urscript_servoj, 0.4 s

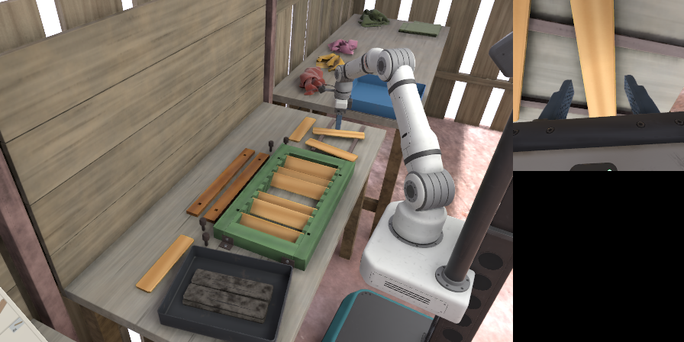R joints 46 45 77 0 59 -66, 507 -457 868, -1 1 -100, 35 -94 -1, 66. Torso joints 426. Base. Camera 13 1078 1733, 41 -70 -58, -86 -52 2
servoj([0.7958, 0.7791, 1.3492, -0.0033, 1.0259, -1.1487])
rq_move(103)
set_torso([0.426])
set_base([0.000, 0.000, 0.0000])

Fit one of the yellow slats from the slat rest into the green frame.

servoj([0.8055, 0.8203, 1.3909, -0.0039, 0.9420, -1.1578])
